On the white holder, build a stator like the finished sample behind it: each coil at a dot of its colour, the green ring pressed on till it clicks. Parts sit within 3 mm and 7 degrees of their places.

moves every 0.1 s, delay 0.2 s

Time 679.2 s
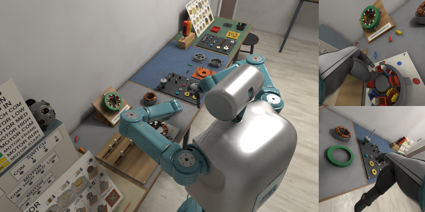C545 R554737498500600500475500597096t515468611i521625612m504625612e628679501 L495756458496600500599504489009t516469624i516434625m506457568e473685407

L480480492500505500500t500501500e483480482
L463485485500509499500t500498500e471482465
L446492479500514498500m500500501e463486448
L436496475500517498500e462488434
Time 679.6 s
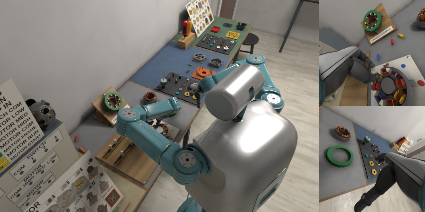C545 R554737498500600500475500597096t515468611i521625612m504625612e628679501 L491749457496600500599504485016t515475625i516434625m506456573e470680403

L433499472499518498500e468492428
L435499473500518499500e478495431
L444500477500515499500e487498442
L454500482500512499500e493500455
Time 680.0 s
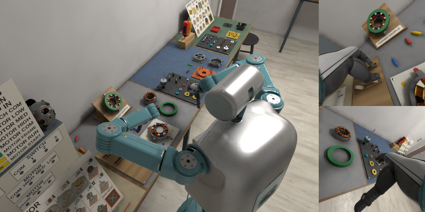C545 R554737498500600500475500597096t515468611i521625612m504625612e628679501 L466747446499600500593501463013t515473625i516434625m506457574e455675377

L468500488500508500500
L481500492500505500500
L492500496
hold
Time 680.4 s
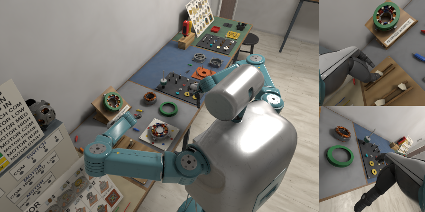C545 R554737498500600500475500597096t515468611i521625612m504625612e628679501 L446747438500600500585500447013t515473625i516434625m506457574e451675358

L500500500
hold
hold
L500505501500499500500
L500511502500498500500
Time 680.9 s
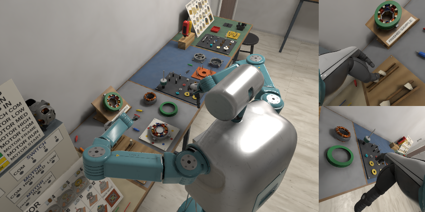C545 R554737498500600500475500597096t515468611i521625612m504625612e628679501 L444747437500600500584500445013t515473625i516434625m506457574e451675355

L500516501
L500518500500499500500t500497500i499502500
L500516500t500495500i500505500
L500510501t500495500
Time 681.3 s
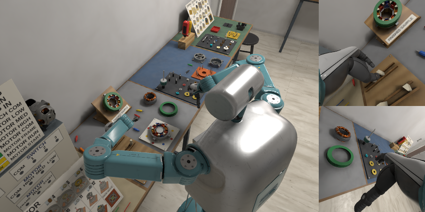C545 R554737498500600500475500597096t515468611i521625612m504625612e628679501 L444751438500600500585500447013t515473625i516434625m506457574e451677357

L500505500t500495500i500505500
Lt500495500i500505500
Lt500495500i500505500
Lt500495500i501505500
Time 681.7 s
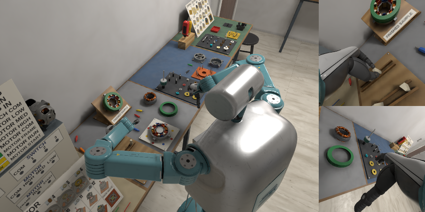C545 R554737498500600500475500597096t515468611i521625612m504625612e628679501 L444756438500600500585500447005t515468625i516438625m506456574e451679358

Lt500498499i500503499
Lt500494497i501507497m500500499
L500500500t501489496i502511496m500500497
Lt501488496i502511496
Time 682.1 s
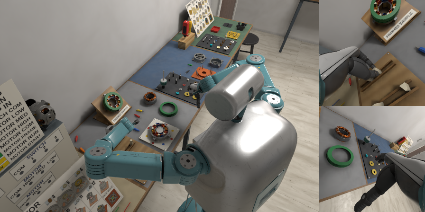C545 R554737498500600500475500597096t515468611i521625612m504625612e628679501 L444756438500600500585500447001t515465625i516442626m506456574e451679358

L500498500m500500497
L500490500m500500497
L501481501m500500497e500489496
L506472503500503500500m500500497e501485498
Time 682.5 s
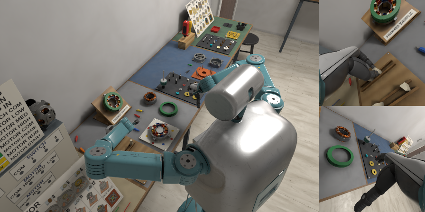C545 R554737498500600500475500597096t515468611i521625612m504625612e628679501 L444756438500600500585500447000t515464624i516443625m507456571e451679358

L513469506500507500500e501484497
L529477514500515500500m500500497e501489504
L544490521500523500500e502494515
L555497528500530500500e503496523
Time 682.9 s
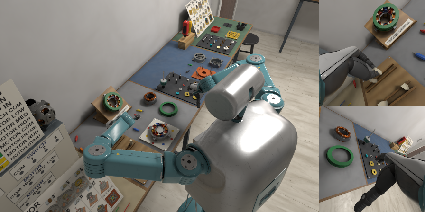C545 R554737498500600500475500597096t515468611i521625612m504625612e628679501 L446745439500600500582500443000t515464624i516443625m507456568e451674357

L560499530500533500500t502489496m500500497e504497527
L563500531500534500500e506498533
L563501531500533499500e509497537
L560501530500532499500e511497537
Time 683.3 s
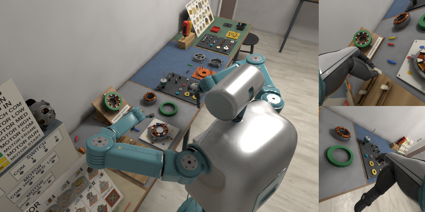C545 R554737498500600500475500597096t515468611i521625612m504625612e628679501 L468742450499600500553500415000t515464624i516443625m507456565e452671365

L556500527500530499500e513497536
L547500522500525499500e513497531
L535500518501519500500
L523500512501512500500
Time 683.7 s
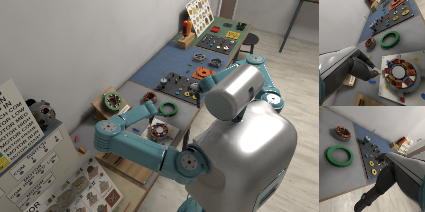C545 R554737498500600500475500597096t515468611i521625612m504625612e628679501 L494743462500600500508500400000t515464624i516443625m507456563e457670381

L514502506500507499500
L505501503500503499500
hold
hold
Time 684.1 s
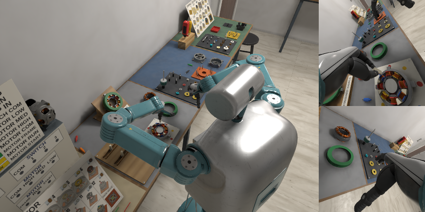C545 R554737498500600500475500597096t515468611i521625612m504625612e628679501 L505743468500600500488500401000t515464624i516443625m507456563e461670389

L500500500
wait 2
L500505500503503500500
L499510499504505499500
L499512498503503499500
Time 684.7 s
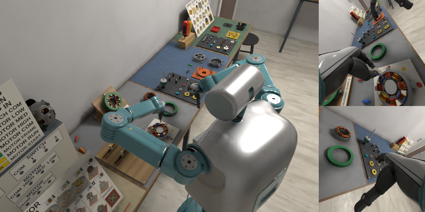C545 R554737498500600500475500597096t515468611i521625612m504625612e628679501 L506743468500600500487500401000t515464624i516443625m507456563e461670389

L500509499
L500506497
L499504496
L499504496
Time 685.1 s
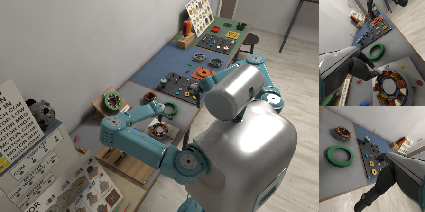C545 R554737498500600500475500597096t515468611i521625612m504625612e628679501 L506747468501600504483504402000t515464624i516443625m507456563e459674388

L500505498
L500509499501500500500
L500512500502500500500
L500513500502500499500
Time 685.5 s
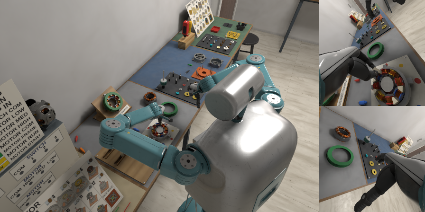C545 R554737498500600500475500597096t515468611i521625612m504625612e628679501 L505749466501600504483504402000t515464624i516443625m507456563e459675387

L500512499502500499500t501492498i501508497m500499500
L500509499502500500500t500497499i500503499
L500505500t500501500i500499500m500501500
L500503500501500500500t500501500i500499500m500501500
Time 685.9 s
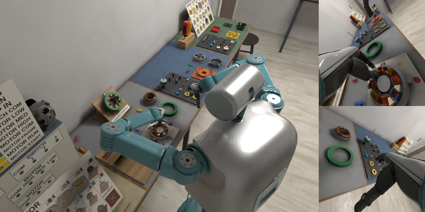C545 R554737498500600500475500597096t515468611i521625612m504625612e628679501 L505754466502600507483507402000t515464624i516443625m507456563e458681386

Lt500502500i500498500
L499500500t500502500i500498500
Lt500506500i499493500m500500502e501496502
Lt500506500
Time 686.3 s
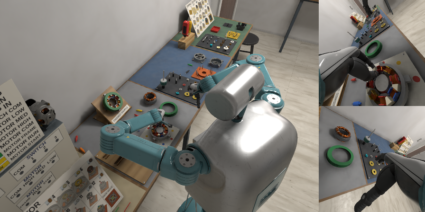C545 R554737498500600500475500597096t515468611i521625612m504625612e628679501 L505756466502600509483509402003t515466624i516441625m507456563e458683385

Lt500506500m500500506
Lt500505501
Lt500506501
L500496499t500506501m500501504
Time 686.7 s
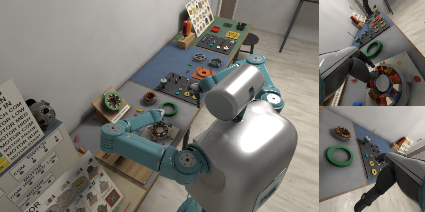C545 R554737498500600500475500597096t515468611i521625612m504625612e628679501 L505755467502600509483509402009t515470624i515434625m507456566e458682386

L499487498500499500500t500507501
L491481494500495500500t500504501m499501503
L479480488499489500500t500499500m499500502
L464486480498483500500t500497500
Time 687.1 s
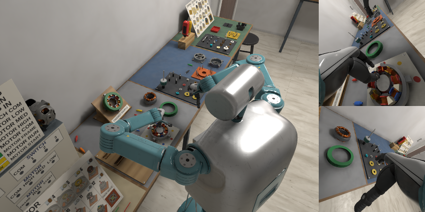C545 R554737498500600500475500597096t515468611i521625612m504625612e628679501 L505753466502600509483509402014t515475624i515434625m507458571e458680385

L451493473498476500500m500499501e488496463
L443499468498472500500m500499501e489498459
L441500466497470500500m500499501e492501460
L440500466497470500500m500499501e494501460
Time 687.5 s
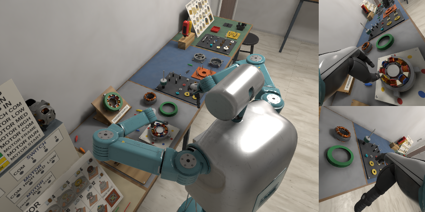C545 R554737498500600500475500597096t515468611i521625612m504625612e628679501 L491747458500600507508507401013t515474625i515433625m506458573e453677373

L440500466497470499500e497500464
L441501467498471499500e499500468
L444501468498472499500e500499472
L450500472498475500500
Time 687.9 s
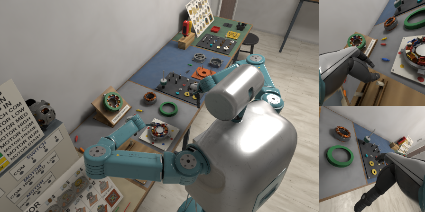C545 R554737498500600500475500597096t515468611i521625612m504625612e628679501 L465747444499600503550503413013t515473625i515433625m506457574e451677356

L460499478498480500500
L471500484499486500500
L481500489499491500500
L490500494499495500500
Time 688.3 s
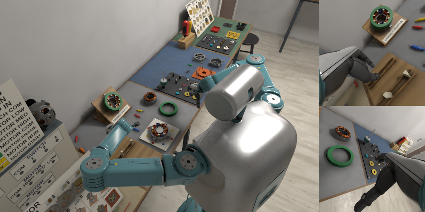C545 R554737498500600500475500597096t515468611i521625612m504625612e628679501 L444747432500600501577501437013t515473625i515433625m506456574e451678346

L496500498
L499500500500499500500
hold
hold
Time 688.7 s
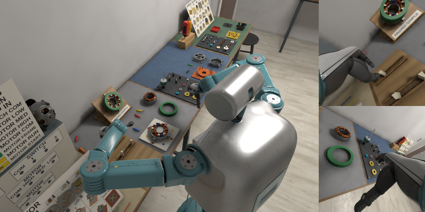C545 R554737498500600500475500597096t515468611i521625612m504625612e628679501 L439747428500600500583500444013t515473625i515433625m506456574e451678344

hold
L501505501500499500500
L501511501500498500500
L500516501
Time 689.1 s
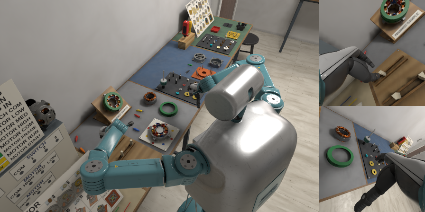C545 R554737498500600500475500597096t515468611i521625612m504625612e628679501 L439747429500600500583500444013t515473625i515433625m506456574e451678344

L500519500500499500500t500497500i500503500
L500516500t500494500i501505500
L500510500
L500504500t500495500i501505500
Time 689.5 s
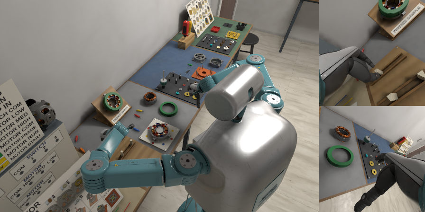C545 R554737498500600500475500597096t515468611i521625612m504625612e628679501 L439754429500600500584500446011t515472625i515435625m506456574e451680346

Lt500495500i500505500
Lt500495500i500505500
Lt499495500i500505500
Lt500497499i500503499
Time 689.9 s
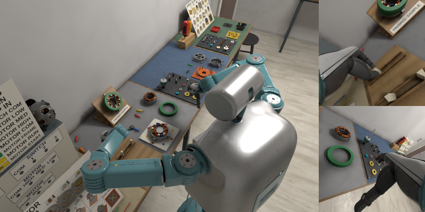C545 R554737498500600500475500597096t515468611i521625612m504625612e628679501 L439756429500600500584500446002t516466625i516440626m506456574e451682347

Lt500493497i501507497m500500498
Lt501489496i502511496m500500497
Lt501488496i502511496m500500497
L500499500i502511496m500500497
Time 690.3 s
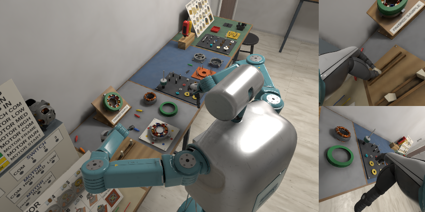C545 R554737498500600500475500597096t515468611i521625612m504625612e628679501 L439756429500600500584500446000t515464624i516442625m506456573e451681347

L500490500m500500497
L501478501500501500500m500500497e501490497
L507470502500507500500t502488496m500500497e501486492
L515469505500515500500e501487489
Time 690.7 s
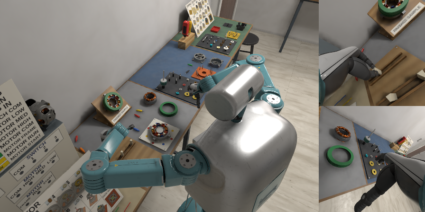C545 R554737498500600500475500597096t515468611i521625612m504625612e628679501 L439753429500600500584500446000t515464624i516443625m506456569e451681347

L529480510500529500500m500500497e501493489
L541491515500542500500e501494494
L549498517500549500500
L551500517500552500500m500500497
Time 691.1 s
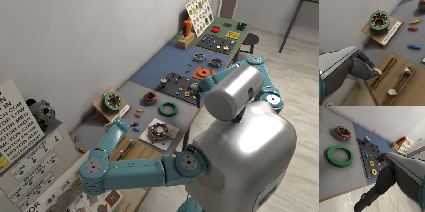C545 R554737498500600500475500597096t515468611i521625612m504625612e628679501 L448743432500600500563500423000t515464624i516442625m506456566e451676343

L550501518500552499500
L549500518500551499500
L549500518500550499500
L549500518500550499500
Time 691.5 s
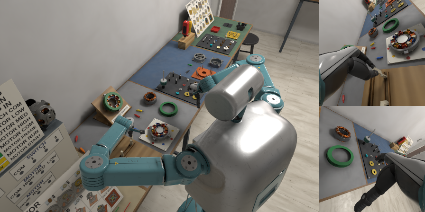C545 R554737498500600500475500597096t515468611i521625612m504625612e628679501 L469743439499600499494499400000t515464624i516442625m506456563e451674346

L550500518500551499500
L551500518501552499500e507513552
L551500518501552499500e514513560
L550500518500551499500e521513563
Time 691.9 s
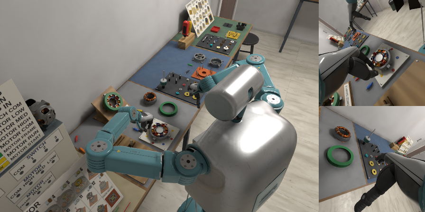C545 R554737498500600500475500597096t515468611i521625612m504625612e628679501 L490742446499600500428499431000t515464624i516442625m506456563e451676363

L545501515500544500500e524511557
L536501512500536500500e525508548
L524500508500525500500
L515501505501515500500
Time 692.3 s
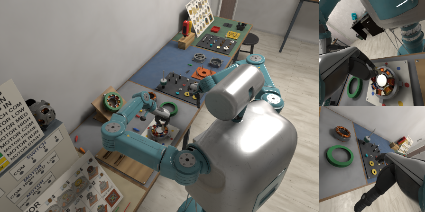C545 R554737498500600500475500597096t515468611i521625612m504625612e628679501 L510743453500600500400500493000t515464624i516442625m506456563e459681388

L507502502501507500500
L502501501500503500500
hold
hold
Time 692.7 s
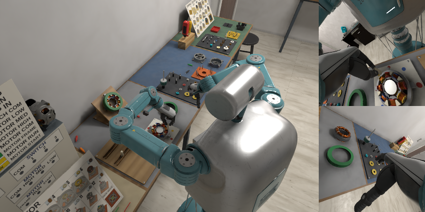C545 R554737498500600500475500597096t515468611i521625612m504625612e628679501 L516743455500600500401500514000t515464624i516442625m506456563e465683398

hold
L499505500500500499500
L498509500500500498500
L498511500
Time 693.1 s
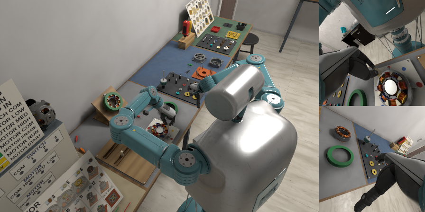C545 R554737498500600500475500597096t515468611i521625612m504625612e628679501 L516743455500600500401500514000t515464624i516442625m506456563e466683398

L498509501
L497506501
L496504500
L497504500
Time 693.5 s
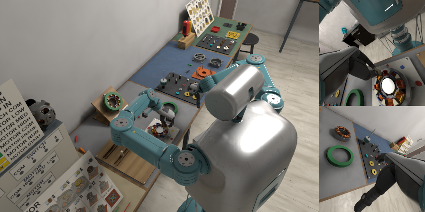C545 R554737498500600500475500597096t515468611i521625612m504625612e628679501 L515747455502600500401502514000t515464624i516442625m506456563e466686398

L498506500
L499509500500500499500
L499512500500500498500
L500513501500500498500
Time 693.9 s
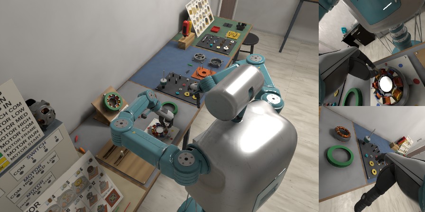C545 R554737498500600500475500597096t515468611i521625612m504625612e628679501 L514750455502600500401502514000t515464624i516442625m506456563e466687398

L500512500500500498500t502491497i501508497m500499500e502506501
L500508500500500498500t500497499i500503499m500499500e501503501
L500505500t500501500i500499500m500501500
L500503500500500499500t500501500i500499500m500501500
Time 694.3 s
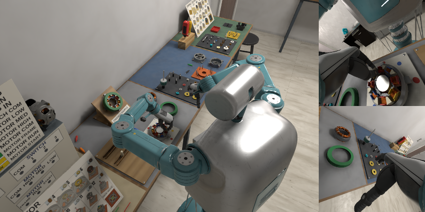C545 R554737498500600500475500597096t515468611i521625612m504625612e628679501 L514754456505600500401505514000t516464624i516442625m507455563e466691398

Lt500502500i500498500
Lt500502500i500498500
Lt500506500i500494500m500500502
Lt500506500
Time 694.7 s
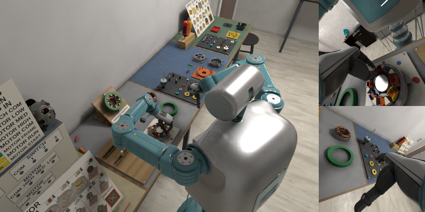C545 R554737498500600500475500597096t515468611i521625612m504625612e628679501 L514755456507600500401507514003t515466624i516440625m507456563e466692398

Lt500505500i499496500m500501507
Lt500505500i499498500m500500505
L499499500t500505501
L497491500t500506501m500500502
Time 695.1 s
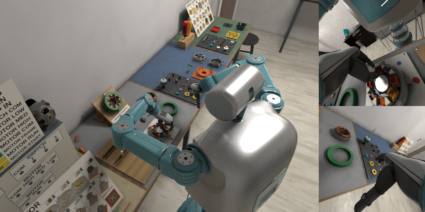C545 R554737498500600500475500597096t515468611i521625612m504625612e628679501 L514755456507600500401507514009t515469624i516434625m507457567e466692398

L494482498500501500500m500500502
L482480493500505501500t500501500
L467483487500509502500t500498500m500500502
L451491481500512502500m500500502e490491487
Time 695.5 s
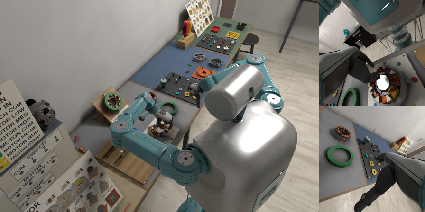C545 R554737498500600500475500597096t515468611i521625612m504625612e628679501 L512751455506600500401506516015t515475625i515433625m507457570e466690397

L440497477500515502500m500500502e490492485
L437500475500516502500m499500502e491495485
L439501475500515502500e493496487
L447500479500513503500
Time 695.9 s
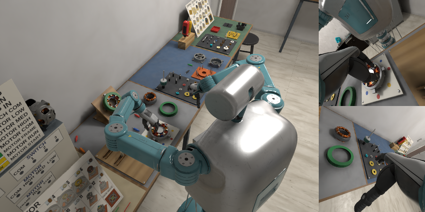C545 R554737498500600500475500597096t515468611i521625612m504625612e628679501 L490747446504600500406503534013t515473625i515434625m507457573e461686391

L457500483500511503500m500499501
L471501489500508502500
L483501493500505501500
L492500497
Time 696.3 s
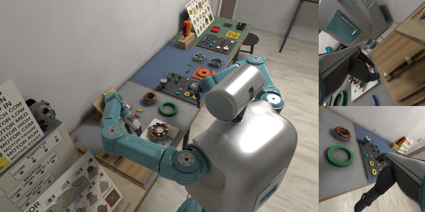C545 R554737498500600500475500597096t515468611i521625612m504625612e628679501 L469747438501600500413501550013t515473625i515433625m506457574e459685387

hold
hold
hold
hold
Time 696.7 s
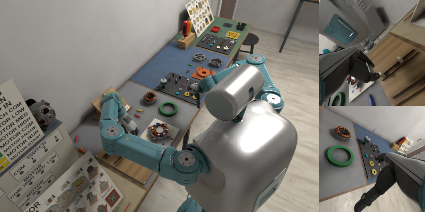C545 R554737498500600500475500597096t515468611i521625612m504625612e628679501 L466747437500600500415500552013t515473625i515433625m506456574e459685386

L500504500500496500500
L499509501500492500500
L499515501500491500500
L499519500500493500500t500496500i500503500
L499517500t500494500i500505500
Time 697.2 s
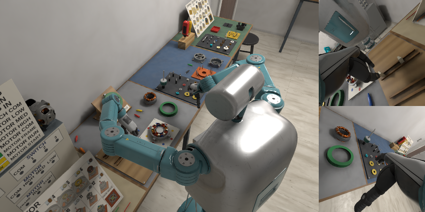C545 R554737498500600500475500597096t515468611i521625612m504625612e628679501 L465749437500600500412500547013t515473625i515433625m506456574e458686386

L500511500
L501505501t500495500i501506500
Lt500495500i501506500
Lt500495500i501506500
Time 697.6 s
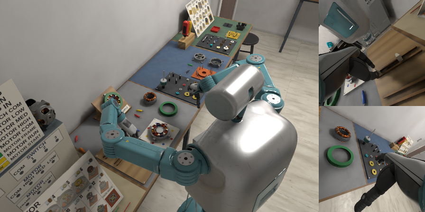C545 R554737498500600500475500597096t515468611i521625612m504625612e628679501 L465756437500600500409500542006t515468625i515437626m506456574e459690386

hold
Lt500495498i500505498m500500499
Lt500491496i501509496m500500497
Lt501488495i502512495
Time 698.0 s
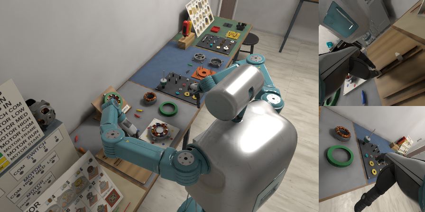C545 R554737498500600500475500597096t515468611i521625612m504625612e628679501 L465756437500600500409500542001t515465625i516441626m506456574e459690386

Lm500500497
L500499500t501488496m500500497
L500490500m500500497e498491498
L501479500500499500500m500500497e496486496
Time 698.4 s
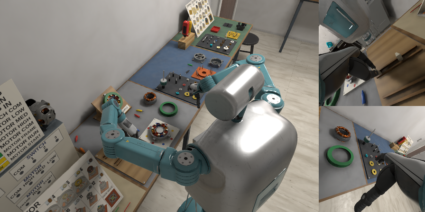C545 R554737498500600500475500597096t515468611i521625612m504625612e628679501 L465756437500600500409500542000t515464624i516443625m506456572e459690386

L505471502500494500500e495484493
L512469505500487500500m500500497
L525478511500474500500
L538491517500461500500
